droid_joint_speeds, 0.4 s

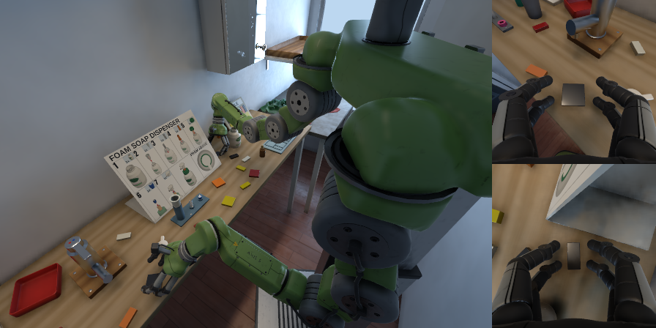R joints 51 37 12 49 84 -151 28, 455 -522 23, 8 42 -90, 98 -18 0, 41, tips 18 -28 147, 18 28 147, -18 28 146, -18 -29 146. L joints -22 -18 19 112 -3 -84 147, 527 128 50, 74 15 -65, 20 -98 0, 66, tips 18 41 147, 18 -40 146, -18 -40 146, -18 40 146. Torso joints 724. Base. Camera 221 406 712, 7 -77 -63, -100 -7 -2

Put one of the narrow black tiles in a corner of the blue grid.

[0.00, 0.00, 0.00, 0.00, 0.00, 0.00, 0.00, 0.67, 0.000, 0.000, 0.000, 0.000, 0.000, 0.000, 0.000, 0.000, 0.000, 0.000, 0.000, 0.000, 0.03, 0.05, -0.08, -0.14, -0.09, 0.19, 0.00, 0.48, 0.000, 0.000, 0.000, 0.000, 0.000, 0.000, 0.000, 0.000, 0.000, 0.000, 0.000, 0.000, 0.000, 0.000, 0.000, 0.000]
